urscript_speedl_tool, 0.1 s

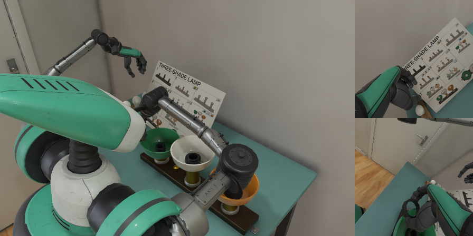R -155 656 845, 0 100 0, -67 0 74, 48, tips 15 15 124, 24 78 126, 7 78 126, -10 42 56, -22 42 51. L -179 550 1138, 12 99 8, -86 15 -49, 27, tips 15 -25 125, 21 -68 125, 4 -67 125, -13 -68 122, -27 -71 109. Base. Camera 823, -1 57 82, 100 1 0

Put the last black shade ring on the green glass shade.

speedl(in_tool([-0.091, -0.091, -0.002, 0.00, 0.00, -1.28]), a=5) # right
rq_move(166) # right
set_thumb([0.000, 0.000, 0.000]) # right
set_index([0.000, 0.000, 0.000]) # right
set_middle([0.000, 0.000, 0.000]) # right
set_ring([0.000, 0.000, 0.000]) # right
set_little([0.000, 0.000, 0.000]) # right
speedl(in_tool([0.000, 0.000, 0.000, 0.00, 0.00, 0.00]), a=5) # left
rq_move(183) # left
set_thumb([0.000, 0.000, 0.000]) # left
set_index([0.000, 0.000, 0.000]) # left
set_middle([0.000, 0.000, 0.000]) # left
set_ring([0.000, 0.000, 0.000]) # left
set_little([0.000, 0.000, 0.000]) # left
set_base([0.000, 0.000, 0.00])
